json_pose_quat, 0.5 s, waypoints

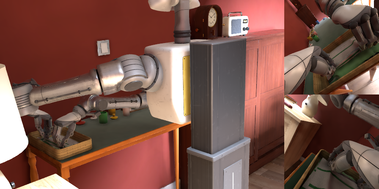R 469 332 47, 0 35 -94, 0 94 35, 0, tips 19 50 132, 25 62 134, 5 53 135, -12 54 132. L 621 340 48, 0 5 -100, 1 100 5, 0, tips 19 -51 133, 25 -64 135, 7 -53 136, -11 -52 132. Base. Camera -801 976 596, 73 -64 -24, -67 -74 -4
{"right": {"position": [0.469, 0.332, 0.047], "rotation": [0.002, 0.002, 0.984, 0.176], "gripper": 0.000, "thumb": [0.019, 0.050, 0.132], "index": [0.025, 0.062, 0.134], "middle": [0.005, 0.053, 0.135], "ring": [-0.012, 0.054, 0.132]}, "left": {"position": [0.621, 0.340, 0.048], "rotation": [0.002, -0.004, -1.000, -0.025], "gripper": 0.000, "thumb": [0.019, -0.051, 0.133], "index": [0.025, -0.064, 0.135], "middle": [0.007, -0.053, 0.136], "ring": [-0.011, -0.052, 0.132]}, "base": [0.000, 0.000, 0.000]}

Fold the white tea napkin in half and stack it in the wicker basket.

{"right": {"position": [0.468, 0.336, 0.041], "rotation": [0.003, 0.001, 0.979, 0.205], "thumb": [0.022, 0.077, 0.117], "index": [0.022, 0.048, 0.127], "middle": [0.005, 0.042, 0.129]}, "left": {"position": [0.621, 0.342, 0.041], "rotation": [0.002, -0.004, -0.999, -0.034], "thumb": [0.023, -0.082, 0.116], "index": [0.022, -0.045, 0.127], "middle": [0.005, -0.040, 0.129]}}
